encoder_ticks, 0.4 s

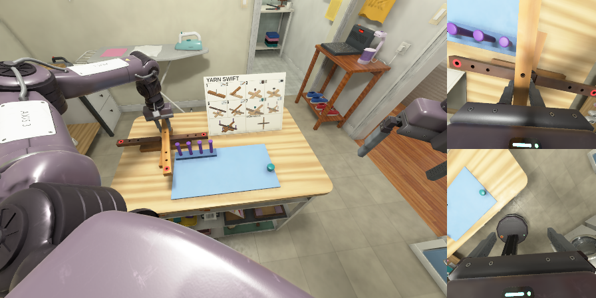R joints -32 146 54 103 -82 45 147, 454 -188 376, 0 0 -100, 0 -100 0, 110. L joints 115 69 -129 75 -77 12 -43, 468 530 133, -1 0 -100, -68 73 0, 30. Torso joints 777. Base. Head 28 51. Camera 123 38 642, 56 30 -78, 47 -88 0
1686,3715,2663,3221,1111,2558,3723,110,3354,2838,579,2902,1171,2189,1562,30,777,0,0,2048,2368,2624

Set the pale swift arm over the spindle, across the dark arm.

1686,3713,2662,3222,1111,2558,3722,110,3297,2797,558,2779,1223,2242,1400,0,777,0,0,2048,2368,2624
